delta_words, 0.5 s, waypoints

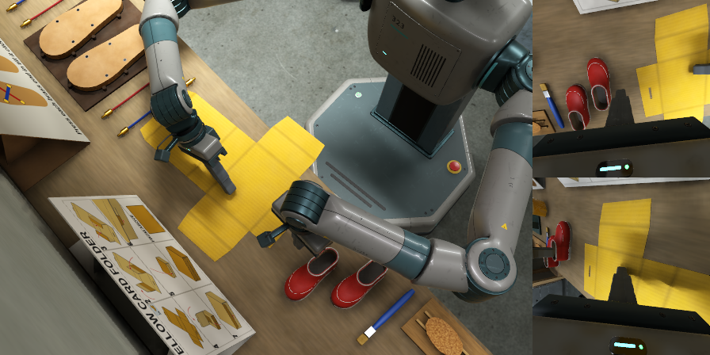R -79 1393 523, 43 82 -38, -61 57 55, 0. L 79 1330 374, 2 100 2, -67 0 74, 0. Base. Camera 1414, 0 93 37, 100 -1 0

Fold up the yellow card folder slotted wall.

R down 8 tipaway 0 L left 21 down 5 away 31 cw 1 B500500500
